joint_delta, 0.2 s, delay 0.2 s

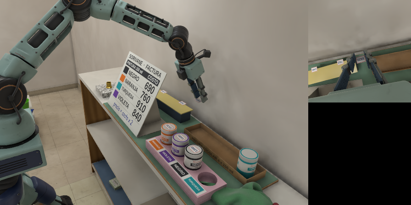R joints -22 49 -50 82 58 46 135, 720 -82 147, 45 0 -89, 2 -100 1, 33. Torso joints 362. Base. Camera 69 -786 597, 46 76 -46, 86 -51 1

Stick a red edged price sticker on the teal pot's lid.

R573480505535531457455497 B500500500
